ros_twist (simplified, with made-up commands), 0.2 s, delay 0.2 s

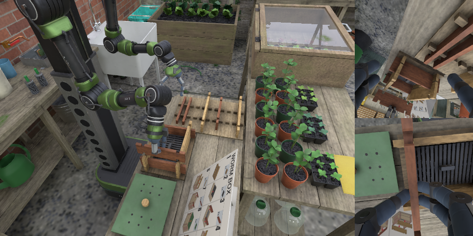R 466 -354 177, 0 6 -100, 0 100 6, 7, tips 0 -12 145, 12 12 146, -12 11 146. L 399 41 142, 2 -62 -78, 90 35 -25, 100, tips 0 59 146, 12 -57 147, -12 -58 146. Base. Camera 697 -822 864, -21 67 -71, 97 26 -4

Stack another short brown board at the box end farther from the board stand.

right_twist: {linear: {x: 0.002, y: -0.003, z: -0.021}, angular: {x: 0.00, y: 0.00, z: 0.00}}
right_gripper: {position: 0.000}
right_thumb: {thumb_x: 0.000, thumb_y: 0.000, thumb_z: 0.000}
right_index: {index_x: 0.000, index_y: 0.000, index_z: 0.000}
right_middle: {middle_x: 0.000, middle_y: 0.000, middle_z: 0.000}
left_twist: {linear: {x: 0.000, y: 0.000, z: 0.000}, angular: {x: 0.00, y: 0.00, z: 0.00}}
left_gripper: {position: 0.100}
left_thumb: {thumb_x: 0.000, thumb_y: 0.000, thumb_z: 0.000}
left_index: {index_x: 0.000, index_y: 0.000, index_z: 0.000}
left_middle: {middle_x: 0.000, middle_y: 0.000, middle_z: 0.000}
cmd_vel: {linear: {x: 0.000, y: 0.000}, angular: {z: 0.00}}
